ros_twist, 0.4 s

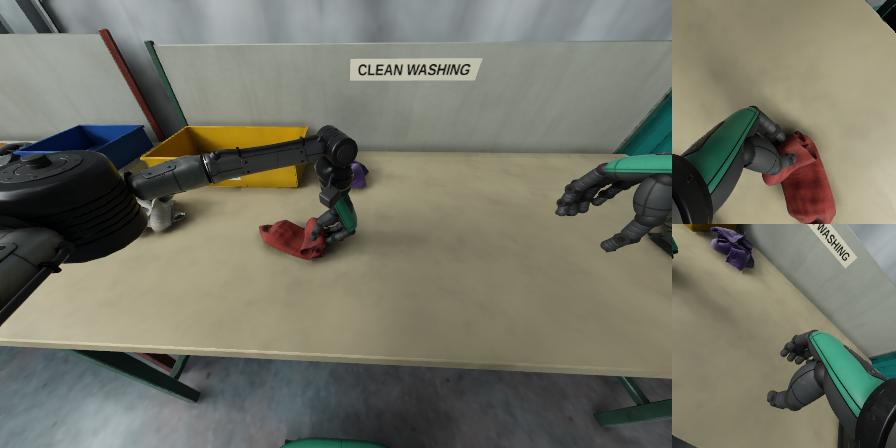R 440 -359 1001, 0 1 -100, 100 10 0, 59, tips 15 10 124, 21 84 126, 4 84 126, -12 85 122, -28 87 109. L 529 60 854, 2 61 -80, 2 79 61, 7, tips 15 -30 126, 21 -52 126, 4 -52 126, -13 -48 122, -28 -49 110. Base. Head 3 32. Camera 177 4 1234, 73 4 -68, 5 -100 -1

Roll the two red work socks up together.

right_twist: {linear: {x: 0.000, y: 0.000, z: 0.000}, angular: {x: 0.00, y: 0.00, z: 0.00}}
right_gripper: {position: 0.059}
right_thumb: {thumb_x: 0.000, thumb_y: 0.000, thumb_z: 0.000}
right_index: {index_x: 0.000, index_y: 0.000, index_z: 0.000}
right_middle: {middle_x: 0.000, middle_y: 0.000, middle_z: 0.000}
right_ring: {ring_x: 0.000, ring_y: 0.000, ring_z: 0.000}
right_little: {little_x: 0.000, little_y: 0.000, little_z: 0.000}
left_twist: {linear: {x: 0.001, y: 0.001, z: 0.005}, angular: {x: -0.06, y: 0.00, z: -0.02}}
left_gripper: {position: 0.000}
left_thumb: {thumb_x: 0.000, thumb_y: 0.000, thumb_z: 0.000}
left_index: {index_x: 0.000, index_y: 0.000, index_z: 0.000}
left_middle: {middle_x: 0.000, middle_y: 0.000, middle_z: 0.000}
left_ring: {ring_x: 0.000, ring_y: 0.000, ring_z: 0.000}
left_little: {little_x: 0.000, little_y: 0.000, little_z: 0.000}
cmd_vel: {linear: {x: 0.000, y: 0.000}, angular: {z: 0.000}}
head: {pan: 0.00, tilt: 0.00}
